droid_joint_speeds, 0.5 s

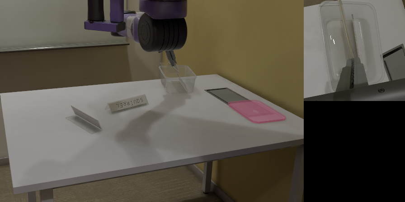R joints 41 85 89 58 86 64 -43, 498 -720 144, -21 -38 -90, -77 -51 39, 3. Torso joints 359. Camera -100 1165 645, 33 -88 -34, -93 -36 3

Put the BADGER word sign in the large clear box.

[0.13, -0.01, -0.03, -0.18, -0.06, 0.05, 0.20, 1.00, 0.000]
